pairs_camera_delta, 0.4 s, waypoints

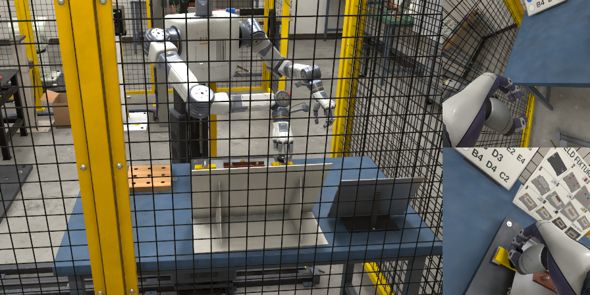R 252 38 1874, 2 91 41, 5 41 -91, 0, tips 27 50 117, 23 59 124, 9 69 126, -10 42 57, -22 41 52. L 443 -108 2133, -6 92 38, -65 -32 68, 35, tips 15 -22 124, 24 -72 125, 6 -72 125, -10 -40 66, -22 -39 59. Base. Camera 910, 0 -91 -42

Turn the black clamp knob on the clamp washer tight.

R: position x=-14 y=+1 z=+2 rotation rx=+0.3 ry=+0.4 rz=+1.5 grip=+60 thumb thumb_x=-13 thumb_y=-49 thumb_z=+7 index index_x=+2 index_y=+21 index_z=+2 middle middle_x=-3 middle_y=+11 middle_z=-1 ring ring_x=+0 ring_y=-2 ring_z=+9 little little_x=+1 little_y=-2 little_z=+7 | L: position x=-4 y=-3 z=+0 rotation rx=-0.1 ry=+0.1 rz=-0.3 grip=-1 thumb thumb_x=+0 thumb_y=+0 thumb_z=+0 index index_x=+0 index_y=+0 index_z=+0 middle middle_x=+0 middle_y=+0 middle_z=+0 ring ring_x=+0 ring_y=+0 ring_z=+0 little little_x=+0 little_y=+0 little_z=+0 | base forward=+0 left=+0 turn_left=+0.0
